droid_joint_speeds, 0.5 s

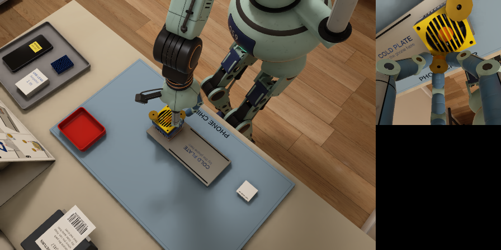R joints -27 24 108 -6 41 165, 403 214 113, 0 0 -100, -69 -72 0, 20, tips 0 -17 147, 16 10 147, -16 9 147. Torso joints 275. Base. Camera 602 598 888, -23 -40 -89, -86 51 -1

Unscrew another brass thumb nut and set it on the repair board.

[0.00, 0.00, -0.01, 0.00, 0.01, -2.07, 0.98, 0.000, 0.014, -0.007, -0.012, -0.016, -0.009, 0.021, -0.001, -0.010, 0.000, 0.000, 0.000, 0.000]
